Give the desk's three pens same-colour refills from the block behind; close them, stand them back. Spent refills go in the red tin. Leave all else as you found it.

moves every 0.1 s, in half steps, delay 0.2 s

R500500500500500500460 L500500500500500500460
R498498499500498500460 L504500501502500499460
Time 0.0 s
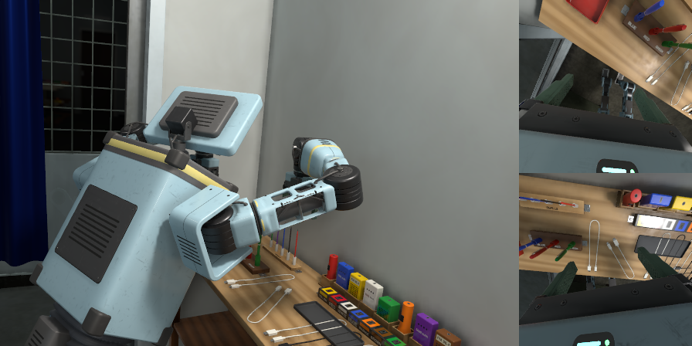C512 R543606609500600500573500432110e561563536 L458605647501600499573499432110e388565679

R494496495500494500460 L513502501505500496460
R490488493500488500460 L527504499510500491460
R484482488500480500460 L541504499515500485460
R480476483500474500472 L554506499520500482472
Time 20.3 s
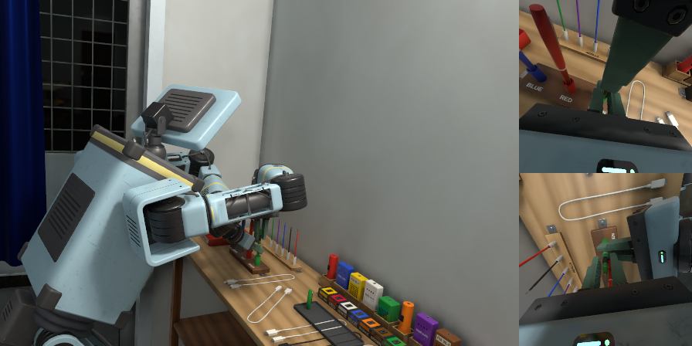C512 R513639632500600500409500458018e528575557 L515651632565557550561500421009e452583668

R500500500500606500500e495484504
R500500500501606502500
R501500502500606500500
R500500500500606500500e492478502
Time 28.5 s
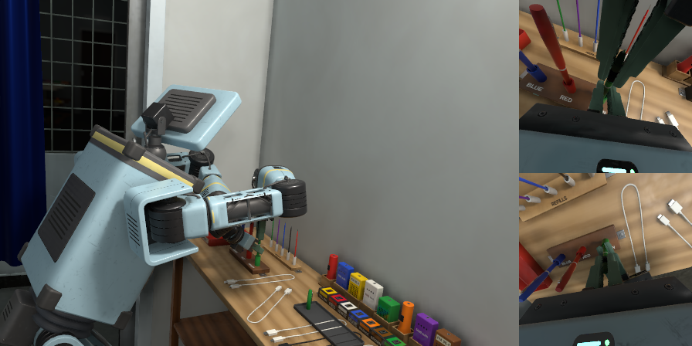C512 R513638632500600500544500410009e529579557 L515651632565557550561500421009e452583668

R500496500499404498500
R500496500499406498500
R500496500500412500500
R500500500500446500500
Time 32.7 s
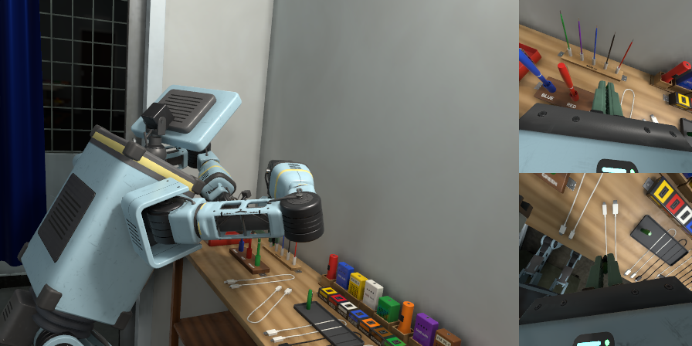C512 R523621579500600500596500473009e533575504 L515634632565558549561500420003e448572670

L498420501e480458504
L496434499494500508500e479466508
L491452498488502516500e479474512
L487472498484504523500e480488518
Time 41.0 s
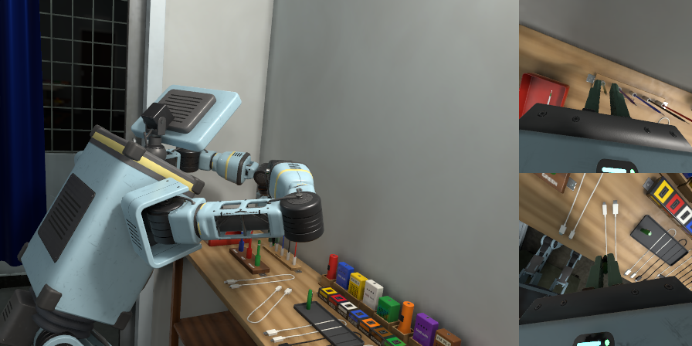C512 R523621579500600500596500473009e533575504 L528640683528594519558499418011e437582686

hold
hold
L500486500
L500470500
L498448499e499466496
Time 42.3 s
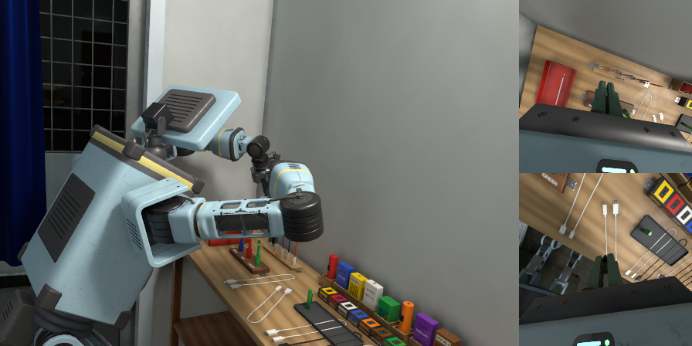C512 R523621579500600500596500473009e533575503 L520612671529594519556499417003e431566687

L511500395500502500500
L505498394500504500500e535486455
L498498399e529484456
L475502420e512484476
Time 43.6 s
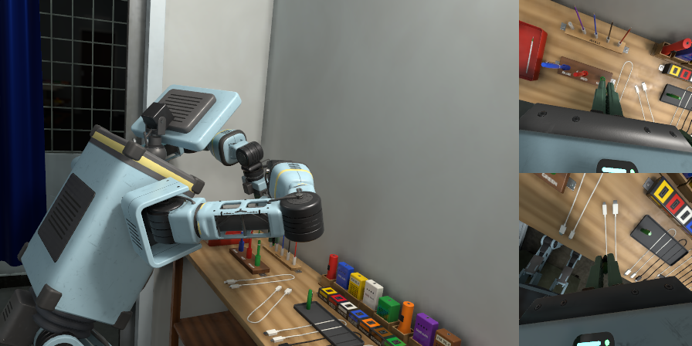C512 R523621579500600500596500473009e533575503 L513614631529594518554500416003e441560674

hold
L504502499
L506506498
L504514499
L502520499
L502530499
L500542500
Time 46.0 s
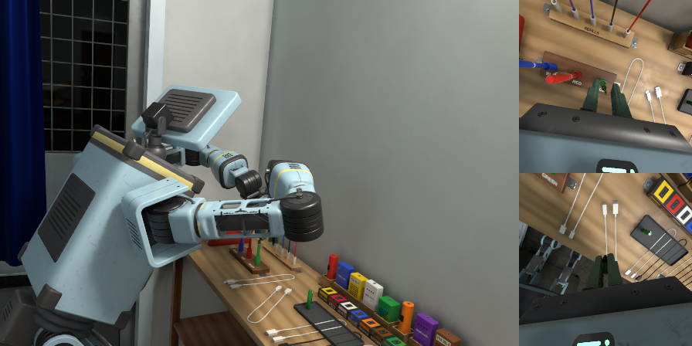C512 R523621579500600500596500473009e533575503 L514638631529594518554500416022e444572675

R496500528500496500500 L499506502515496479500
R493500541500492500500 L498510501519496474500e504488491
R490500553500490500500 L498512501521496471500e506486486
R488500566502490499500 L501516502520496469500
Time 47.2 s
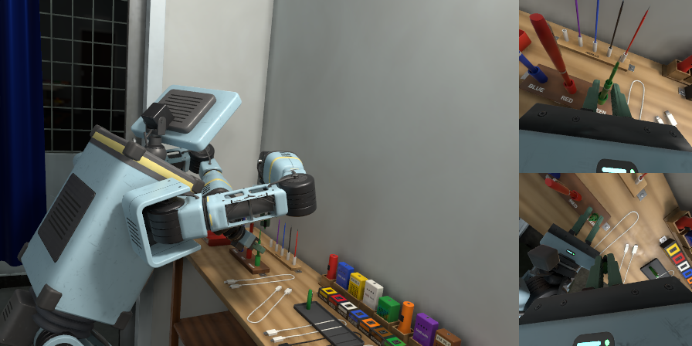C512 R516620618500600500600500495009e532572543 L515650632564559549561500420022e452577665

R493512540500492500500
R496516524
R499514511
R499510502
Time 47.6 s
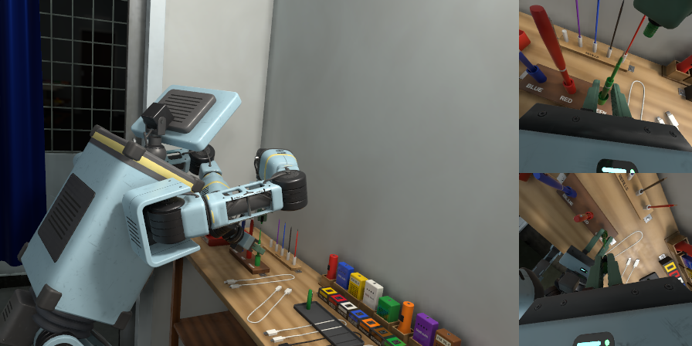C512 R514621630500600500600500503009e528573556 L515651632566557549560500420022e452578665

hold
R500500500
hold
hold
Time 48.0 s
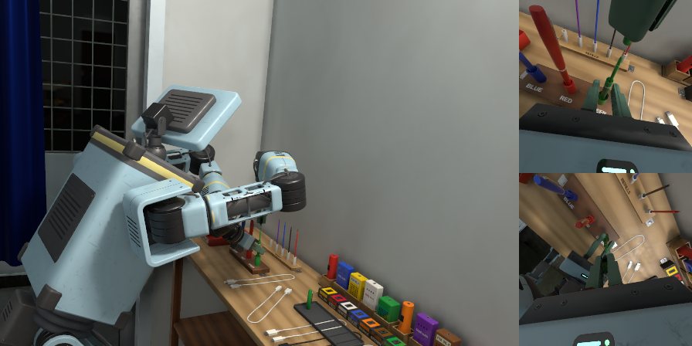C512 R513623632500600500600500503009e528574557 L515651632566557549560500420022e452578665

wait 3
R500502500
R501506498
R501510498
R500510500
R500510500
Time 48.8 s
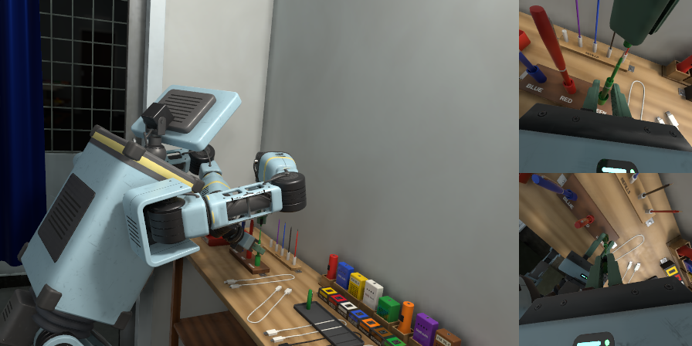C512 R513624632500600500600500503009e528575557 L515651632566557549560500420022e452578665

R500510500
R500512500
R500512500
R500512500
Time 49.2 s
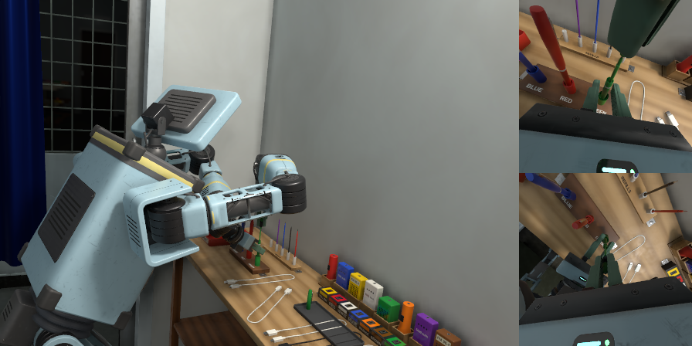C512 R513626632500600500600500503009e528576556 L515651632566557549560500420022e452578665

R500510500
R500510500
R500512500
R500512500
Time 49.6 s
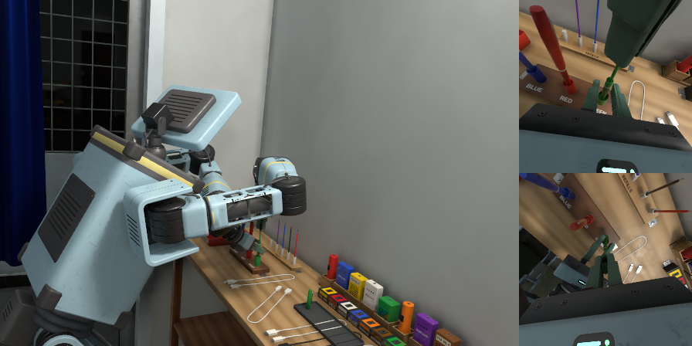C512 R513629632500600500600500503009e528577556 L515651632566557549560500420022e452578665

R500510500
R500510500
R500512500
R500512500
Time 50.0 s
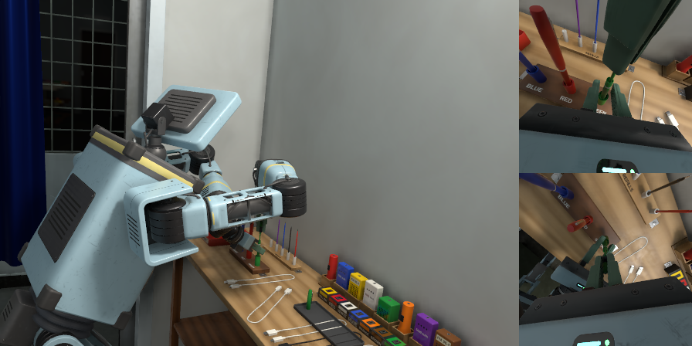C512 R513631632500600500600500503009e529579556 L515651632566557549560500420022e452578665

R500512500
R500510500
R500510500
R500510500e500500500
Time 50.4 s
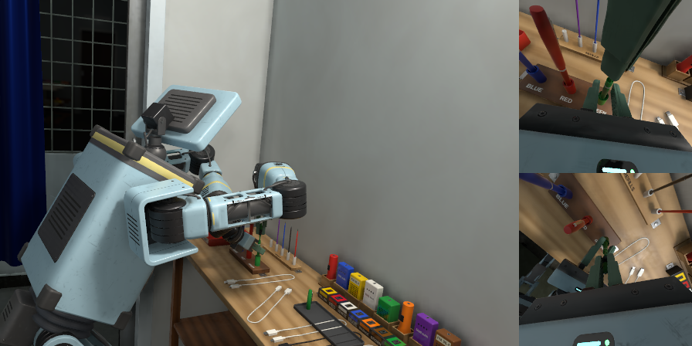C512 R513634632500600500600500503009e529580557 L515651632566557549560500420022e452578665

R500512500e500500500
R501510502e500502500
R500512500e500502500
R500510500e500502500
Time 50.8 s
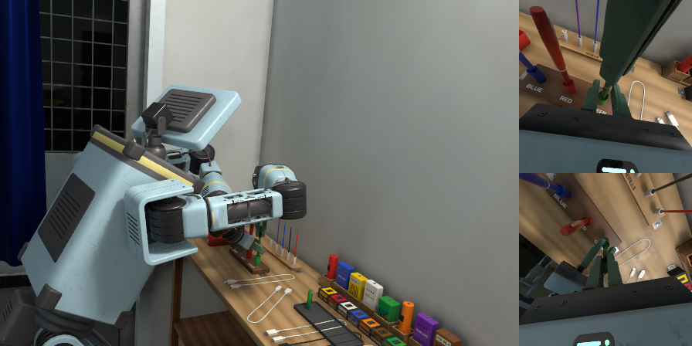C512 R513636632500600500600500503009e529580557 L515651632566557549560500420022e452578665

R500510500
R500508500
hold
hold
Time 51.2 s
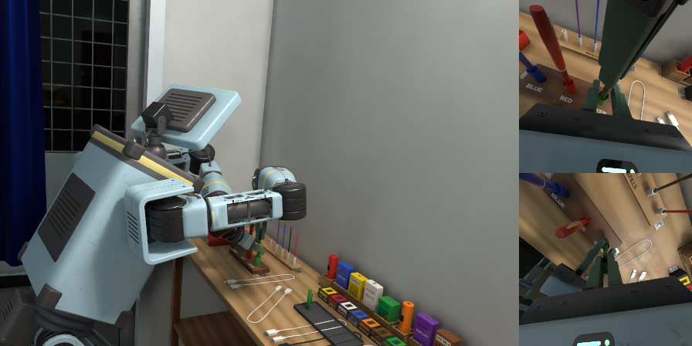C512 R514638632500600500600500503009e529581557 L515651632566557549560500420022e452578665

hold
hold
L500500500500500500478
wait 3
R500502500500524500500 L501502502
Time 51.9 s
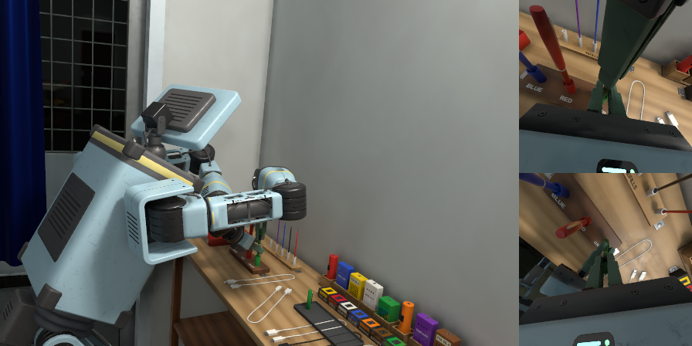C512 R513638632500600500600500503009e529581557 L515651632566557549560500420009e452578665

R500502500500568500500
R500502500500598500500 L501504502501498502500
R500502500498606501500
R500502500498608501500e498490501
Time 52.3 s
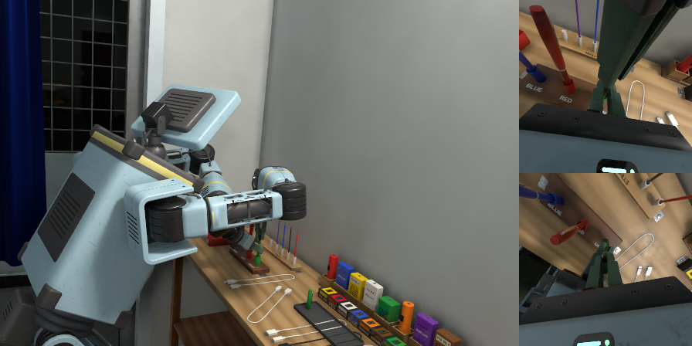C512 R513638632500600500598500479009e529581557 L515651632566557549560500420009e452578665

R500502500500608500500
R500502500500608500500
R500502500500608500500
R500502500500608500500e498488501
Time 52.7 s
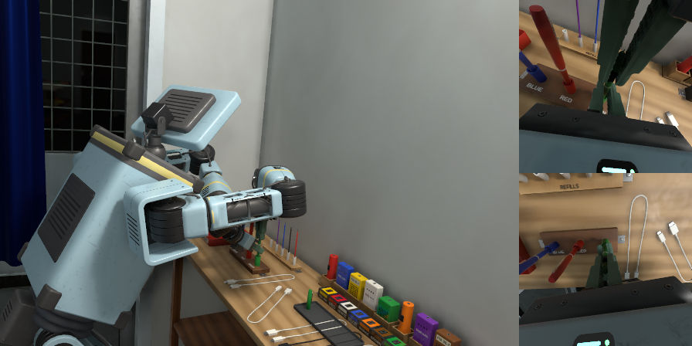C512 R513638632500600500552500415009e529579557 L515651632565557550561500421009e453578665

R500502500498608501500
R500502500498608501500
R500504500500608500500e500490500
R500504500500608500500
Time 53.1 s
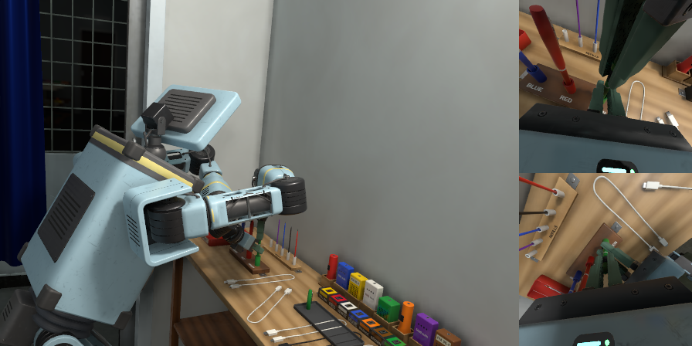C512 R513638632500600500473500404009e528577557 L515651632565557550561500421009e453578665

R500504500500608500500e496486501
R500504500498608501500
R500502500498608501500
R500504500500608500500
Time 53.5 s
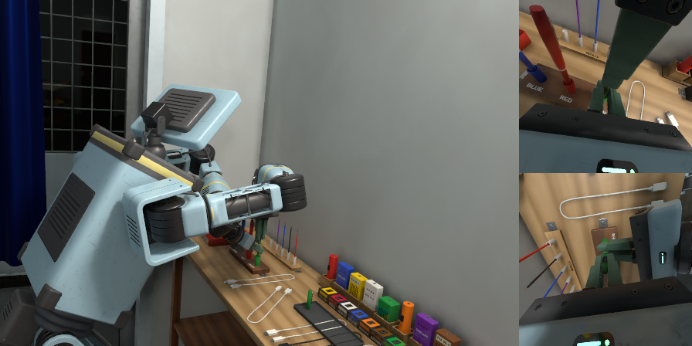C512 R513639632500600500411500454009e528575557 L515651632565557550561500421009e453578665

R500504500500608500500e494480502
R500504500500608500500
R500504500498608501500
R500504500499608502500
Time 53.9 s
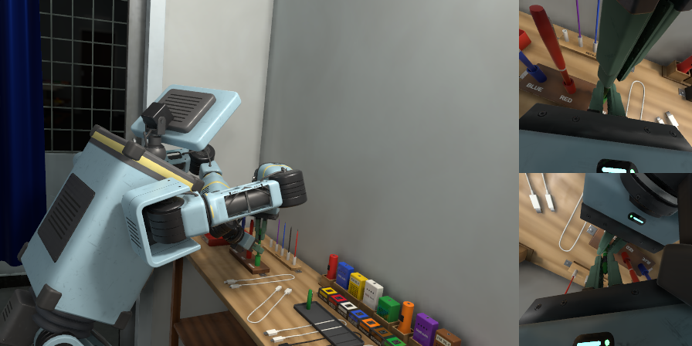C512 R513639632500600500406500534009e527572557 L515651632565557550561500421009e453578665

R500504500501608502500
R500504500500608500500
R500504500498608501500e491480505
R500504500498608501500
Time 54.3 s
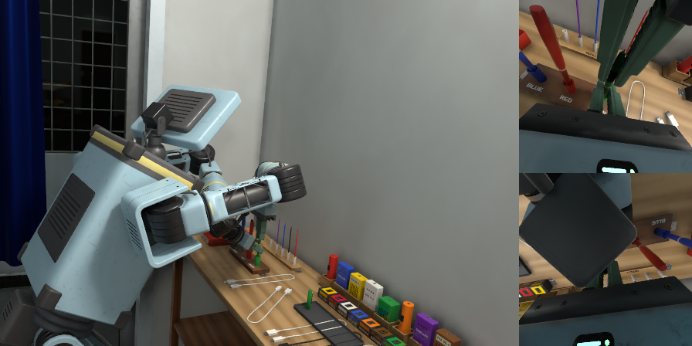C512 R514639632499600501461499592009e526569557 L515651632565557550561500421009e453578665

R500504500498608501500
R500504500500608500500
R500504500500608500500e487476506
R500504500498584501500
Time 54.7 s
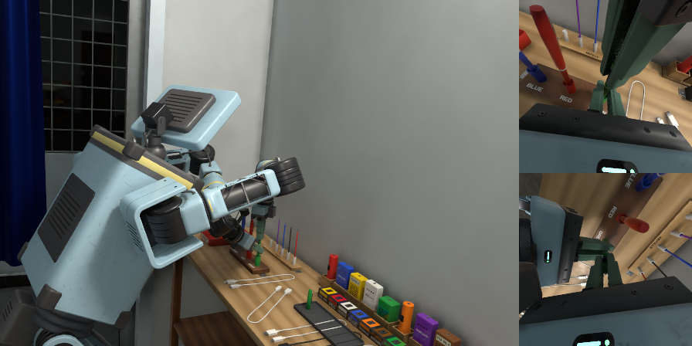C512 R513639632500600500541500591009e524564558 L515651632565557550561500421009e453578665

R500504500498540501500
R500504500500510500500
hold
hold
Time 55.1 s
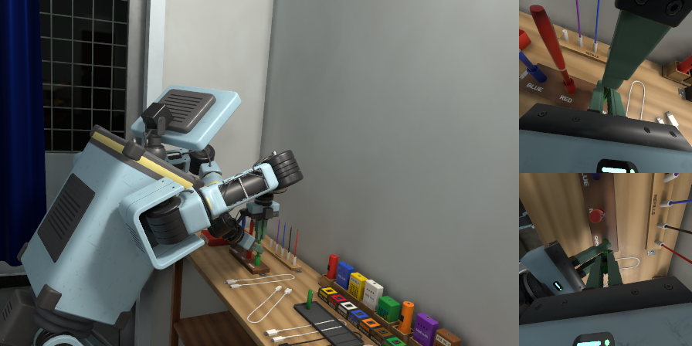C512 R513639632500600500584500554009e522561559 L515651632565557550561500421009e453578665

R500500500500500500500
hold
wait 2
R501500502500500500510
R501500502500500500509
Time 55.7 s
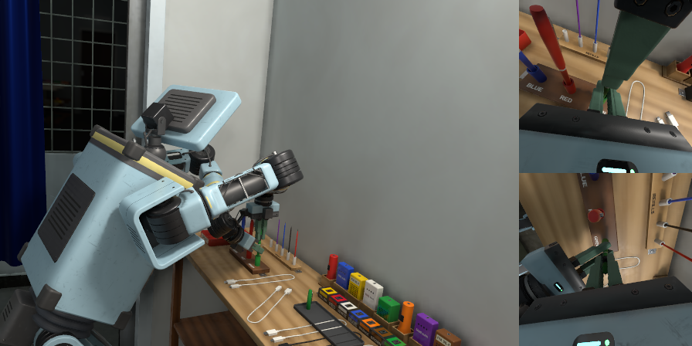C512 R513639632500600500585500553009e522561559 L515651632565557550561500421009e453578665

hold
hold
R500502500500482500500
R500502500500440500500
R502502499500406500500
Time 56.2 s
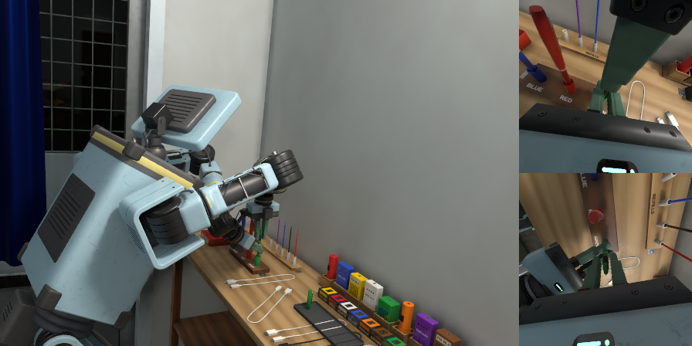C512 R513639632500600500585500553018e522561559 L515651632565557550561500421009e453578665

R502502499500396500500
R500502500500394500500
R500502500500394500500
R500500500500394500500e506514498
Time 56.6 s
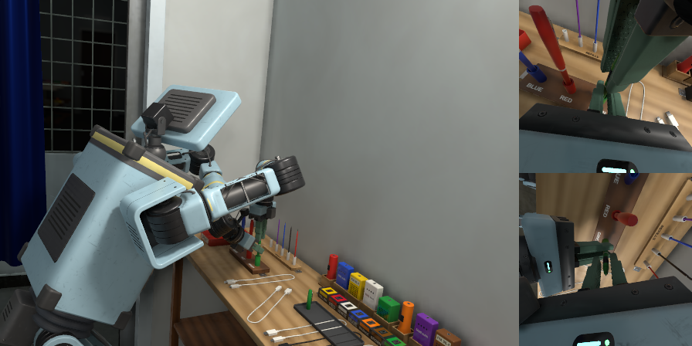C512 R513639632500600500540500592018e524565558 L515651632565557550561500421009e453578665

R501500502500392500500
R501500502500392500500
R500502500500394500500
R500500500502394499500
